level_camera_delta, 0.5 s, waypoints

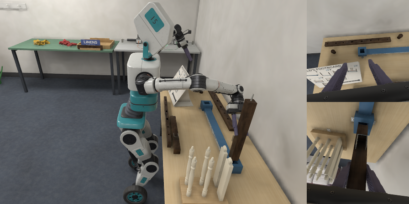R 507 686 885, -1 68 -73, 100 0 -2, 45. L 313 486 1627, 50 87 4, 8 0 -100, 70. Base. Camera 958, 1 49 87, 100 -3 0

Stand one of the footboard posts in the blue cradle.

R500503499500500500490 L500500500500500500500 B500500500
